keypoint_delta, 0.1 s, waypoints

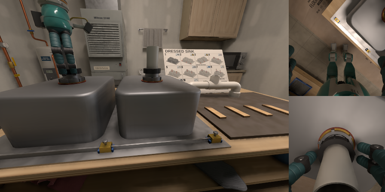R -230 23 311, -1 100 -1, 54 0 -84, 63, tips 0 -41 146, 12 39 146, -12 39 147. L -309 -154 107, 0 100 0, 70 0 72, 126, tips 0 75 145, 12 -74 147, -12 -74 147. Base. Head -46 20. Camera 195, 0 34 94, 100 0 0

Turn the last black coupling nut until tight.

R500500499460500454539501546t500500500i500500500m500500500 L500500500500501500500500500 B500500500 E502499
